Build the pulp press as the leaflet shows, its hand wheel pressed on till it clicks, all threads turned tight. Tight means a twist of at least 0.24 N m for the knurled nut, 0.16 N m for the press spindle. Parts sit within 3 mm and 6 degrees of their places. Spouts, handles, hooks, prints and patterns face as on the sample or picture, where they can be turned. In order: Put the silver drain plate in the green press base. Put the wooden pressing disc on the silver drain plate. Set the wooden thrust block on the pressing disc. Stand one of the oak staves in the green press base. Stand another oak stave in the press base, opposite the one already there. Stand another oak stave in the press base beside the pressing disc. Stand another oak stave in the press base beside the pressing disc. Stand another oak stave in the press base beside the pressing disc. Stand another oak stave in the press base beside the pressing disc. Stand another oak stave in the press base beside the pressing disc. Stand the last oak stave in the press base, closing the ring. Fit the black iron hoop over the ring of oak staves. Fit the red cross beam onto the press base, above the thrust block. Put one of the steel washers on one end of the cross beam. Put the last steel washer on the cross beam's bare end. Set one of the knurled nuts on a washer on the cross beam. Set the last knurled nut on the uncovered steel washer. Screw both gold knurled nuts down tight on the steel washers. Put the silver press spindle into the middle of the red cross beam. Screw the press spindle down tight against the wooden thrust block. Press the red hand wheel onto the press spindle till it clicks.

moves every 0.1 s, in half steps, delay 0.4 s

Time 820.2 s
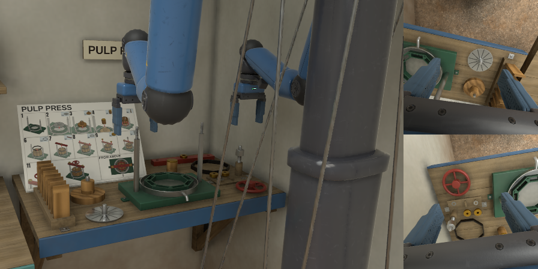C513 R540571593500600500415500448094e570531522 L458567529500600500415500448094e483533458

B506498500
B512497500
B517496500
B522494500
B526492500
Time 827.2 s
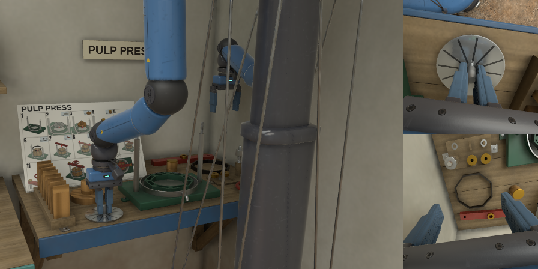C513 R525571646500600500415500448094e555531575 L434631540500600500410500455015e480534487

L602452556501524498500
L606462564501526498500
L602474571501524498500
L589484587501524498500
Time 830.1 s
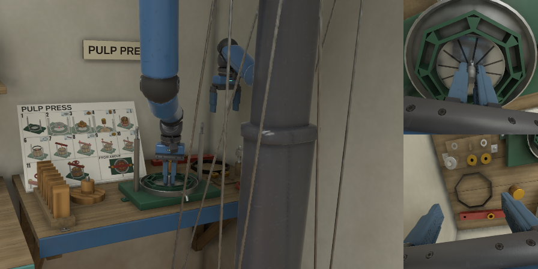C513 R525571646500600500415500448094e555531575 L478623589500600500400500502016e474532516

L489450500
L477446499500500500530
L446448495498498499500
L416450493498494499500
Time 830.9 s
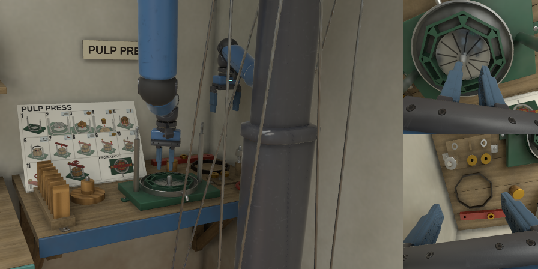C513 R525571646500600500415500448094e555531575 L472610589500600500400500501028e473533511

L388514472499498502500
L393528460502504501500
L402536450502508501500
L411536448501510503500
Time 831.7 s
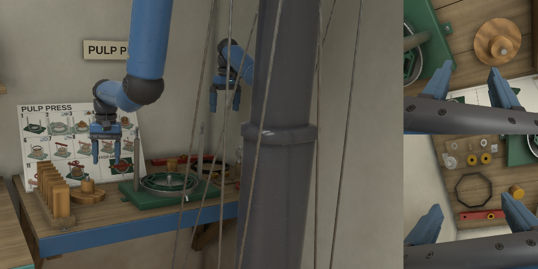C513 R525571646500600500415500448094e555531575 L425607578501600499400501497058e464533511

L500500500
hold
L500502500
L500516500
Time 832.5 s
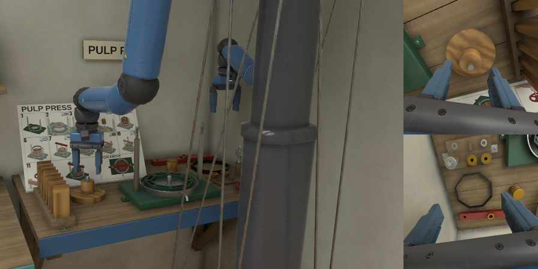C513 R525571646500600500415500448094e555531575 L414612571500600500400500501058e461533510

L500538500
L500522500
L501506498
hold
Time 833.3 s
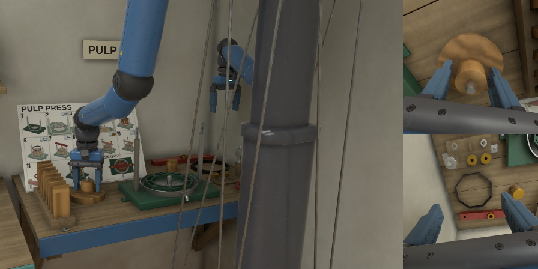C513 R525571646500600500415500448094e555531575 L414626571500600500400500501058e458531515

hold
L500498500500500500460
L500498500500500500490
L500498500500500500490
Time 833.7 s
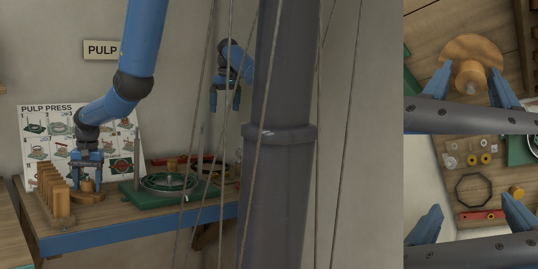C513 R525571646500600500415500448094e555531575 L414626571500600500400500501053e458531515

L500498500500500500490
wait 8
L502480501
L505460504
L525448519
L547442537
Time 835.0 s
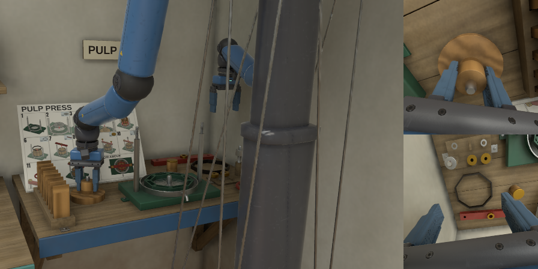C513 R525571646500600500415500448094e555531575 L414626571500600500400500501041e458531515

L567438552
L578440561498502499500
L582444563
L585446562501502498500
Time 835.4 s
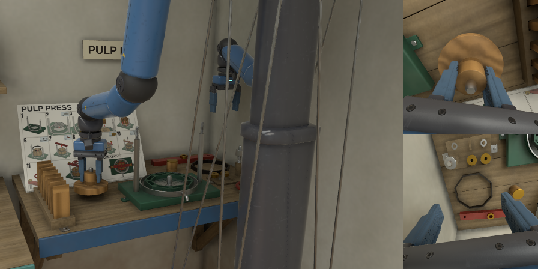C513 R525571646500600500415500448094e555531575 L417617574500600500400500501041e460532513

L592454554
L600466542
L607490519
L612512497501498498500
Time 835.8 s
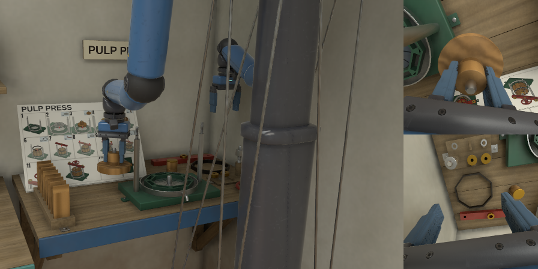C513 R525571646500600500415500448094e555531575 L434605587499600499400499502041e464532515

L610526481
L600532475500498500500
L575528477
L549522482
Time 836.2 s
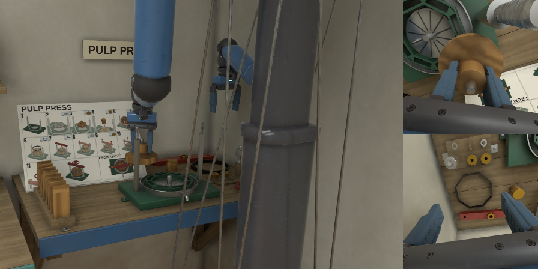C513 R525571646500600500415500448094e555531575 L457600594500600499400500502041e469532517

L524512490
L508506497
hold
L500498500
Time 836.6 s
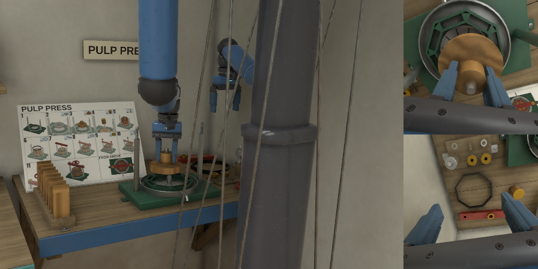C513 R525570646500600500415500448094e555531575 L476606590499600500400499501041e473533512

L500498500
L500506500
L500516500
L500518500
L500518500
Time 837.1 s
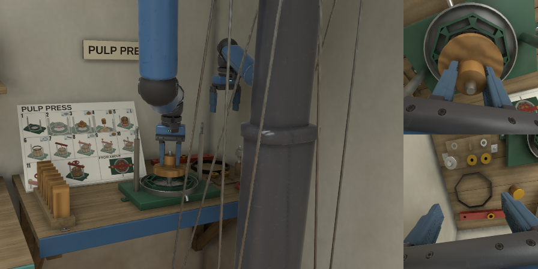C513 R525571646500600500415500448094e555531575 L478607589500600499400500501041e474533511

L500522500
L500526500
L500524500
L500520500
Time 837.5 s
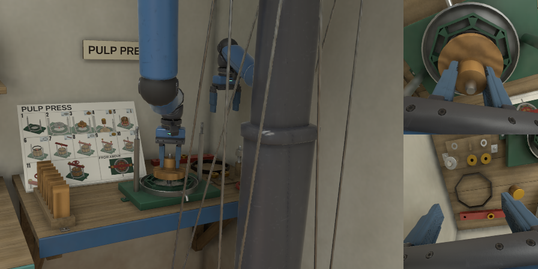C513 R525571646500600500415500448094e555531575 L478610589500600499400500501041e474533512

hold
hold
hold
L501500498500500500513
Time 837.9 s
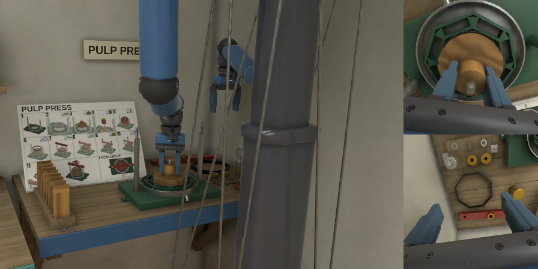C513 R525571646500600500415500448094e555531575 L478616589500600499400500501041e474533513

hold
hold
hold
R498502499500500500464 L500496500
R485514500503496503500 L498480499
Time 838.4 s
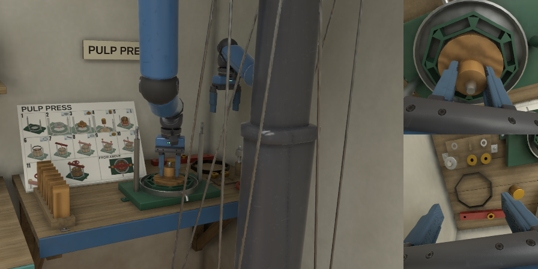C513 R525571646500600500415500448094e555531575 L478617589500600500400500501041e474533514

R465532501505490509500 L498462499
R442556499508482512500 L500446500
R423574498511476515500 L498440499
R412582498514474519500 L486448498500496500500
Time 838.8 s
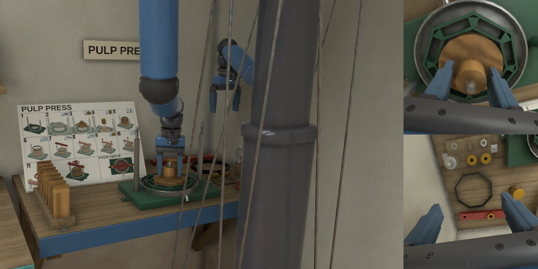C513 R524571646500600500415500447094e555531575 L478616589500600499400500501054e474533514

R409586501516474520500 L466462499500492500500
R407588500518474519500 L434476496498488499500
R405588499518474519500 L405484493498482499500
R407584500519474517500 L390488488500478500500
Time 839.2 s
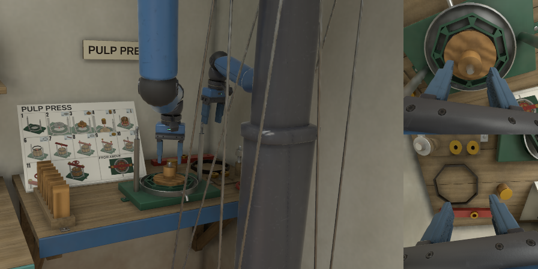C513 R510585646490599506424496435058e554532573 L477605589500600500400500501054e474533511

R415576501520476515500 L384492486499478502500
R435560501516482513500 L383494479499478502500
R457540499511488509500 L385494474499480502500
R478518500507494505500 L388494468499482502500
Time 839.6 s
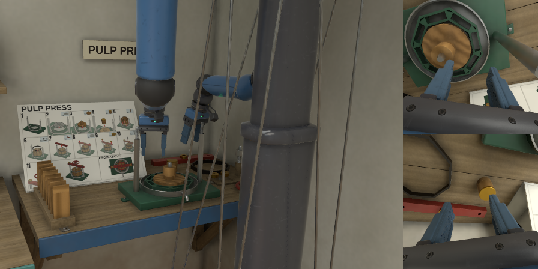C513 R490604646475596515439496421058e550531573 L461599588501600499401501490054e471534509

R494504500 L389494464501484503500
L389496460501484503500
L390496458499484502500
L387498459500484500500
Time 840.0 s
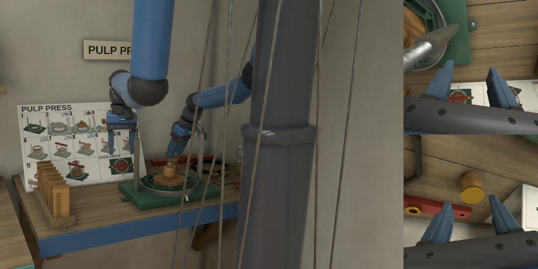C513 R477616646466592520449500414058e544528578 L435598583501600499403500474054e467533510

L387500459500484500500
L393504461499486502500
L403510463499486502500
L425514471499490502500
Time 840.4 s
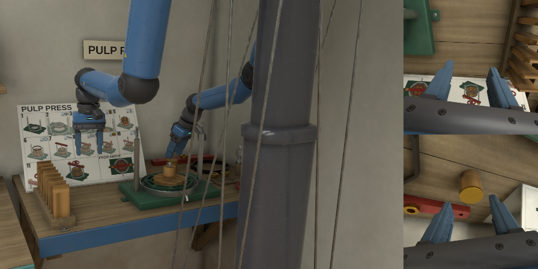C513 R477616646465591521449500414058e543528578 L411597574500600500407500462054e461533511

L451514482501494503500
L476508490
L493502497500498500500
hold
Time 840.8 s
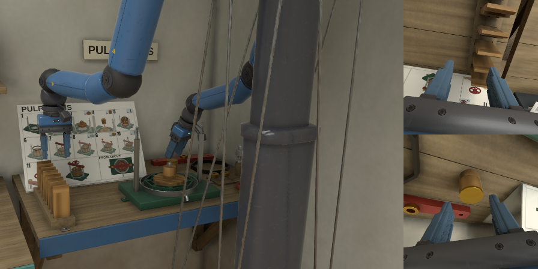C513 R477616647465591521449500414058e543528578 L389599566501600500412501452054e451530515

L502500501
hold
hold
hold
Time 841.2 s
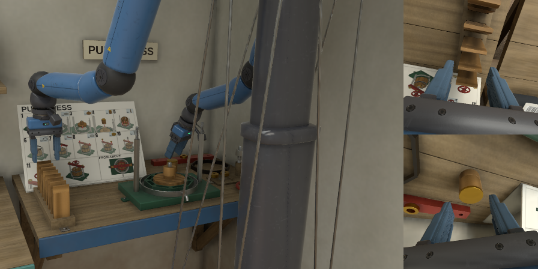C513 R477616646465591521449500414058e543528578 L384600564500600500413501450054e447528516

hold
L502500501
hold
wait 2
R494506500
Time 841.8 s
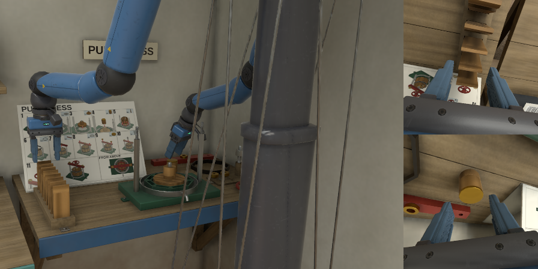C513 R477616646465591521449500414058e543528578 L384601564500600500413500450054e447528516

R489512500500498500500
R494526500
R498536499
R500538500
R500534500
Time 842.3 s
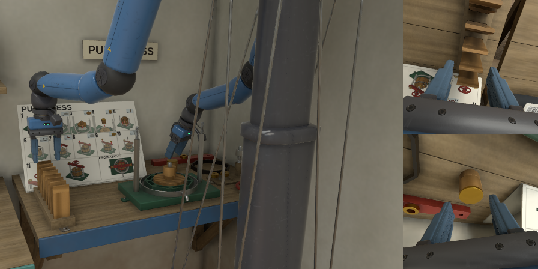C513 R477616646465591521449500414058e543528578 L384601564500600500413500451054e447528516

R502520501
hold
R500498500
R501500498500500500460
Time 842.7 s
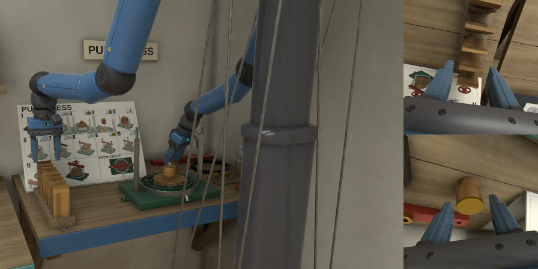C513 R475623647465591521450500414058e539525583 L384601564500600500413500451054e447528516

R501500498500500500460
R500498500500500500460
hold
R500500500500500500460
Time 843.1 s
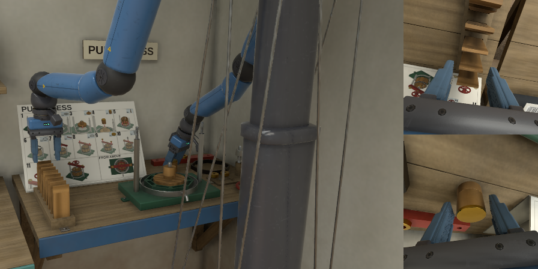C513 R476626647465591521450500414058e537523586 L384601564500600500413500451054e447528516

R500500500500500500490
R500500500500500500490
R500500500500500500490
hold
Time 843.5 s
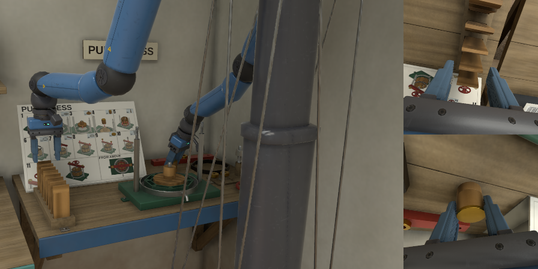C513 R476626646465591521450500414041e537524586 L384601564500600500413500451054e447528516

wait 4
R498482499
R496460494498502499500
R481444473497508501500
R466438447495512502500
R460434425493516501500
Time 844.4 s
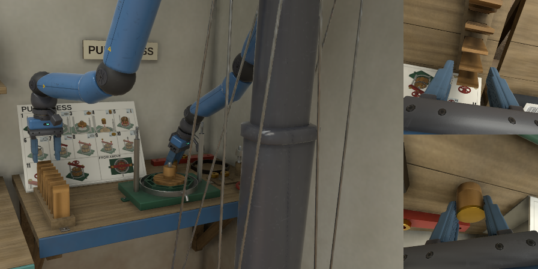C513 R476626646465591520450500413041e537523586 L384601564500600500413500451054e447528516

R463434413493516501500
R481442401497508501500
R503446395500498500500 L500500500
R521450394502492501500
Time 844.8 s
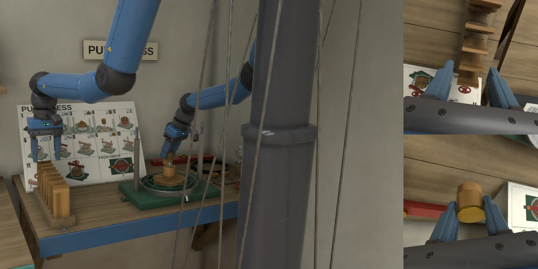C513 R471613639466592520444497417041e542529576 L384601564500600500413500450054e447528516

R530456393504490502500
R534466393504488500500
R532478398503488499500
R524496421503490499500
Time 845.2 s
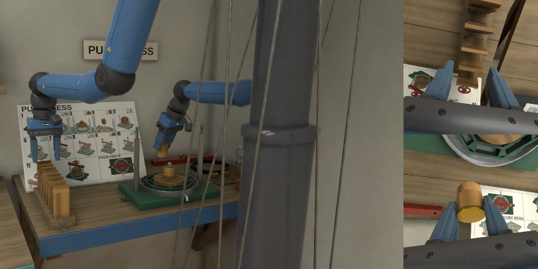C513 R468600617467592520441496420041e551533562 L384601564500600500413500451054e447528516

R515510448503492499500
R506510474
R500504494500498500500
R500502500
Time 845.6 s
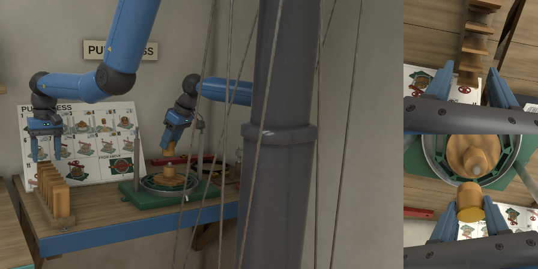C513 R475594595465591521447499415041e567535551 L385601564500600500413500451054e447528516

hold
R501502498 L501502498
R499508497 L499514497
R498516499 L498526499499502502500
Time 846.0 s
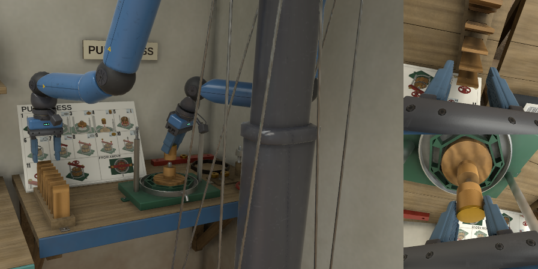C513 R477595590465591521449500414041e572534549 L384601564500600500413500451054e447528516

R497520501 L497532501
R500520500 L500530500500500500500
R500518500 L500518500
R500516500
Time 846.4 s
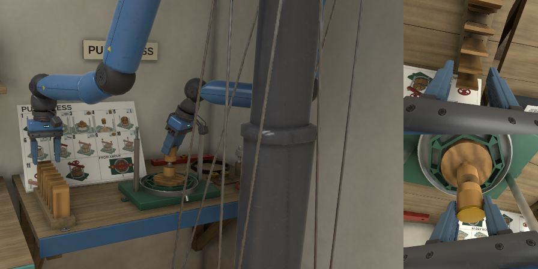C513 R477597590465591520449500414041e571534549 L384603564500600500413500451054e446528516

R500508500
hold
L501500498500500500460
L500500500500500500460
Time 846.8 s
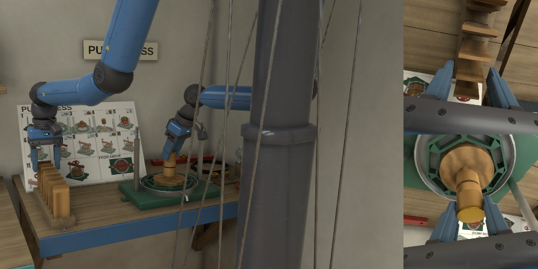C513 R476602590465591520449500414041e571534550 L384608564500600500413500451054e445528517

L500500500500500500460
hold
L500500500500500500460
L500500500500500500490
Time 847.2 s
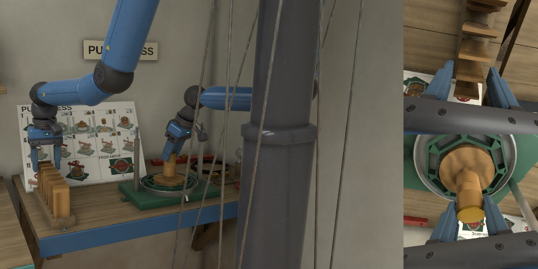C513 R476602590465591521449500414041e571534550 L384608564500600500413500451054e445528517

L500500500500500500490
L500500500500500500490
hold
hold
hold
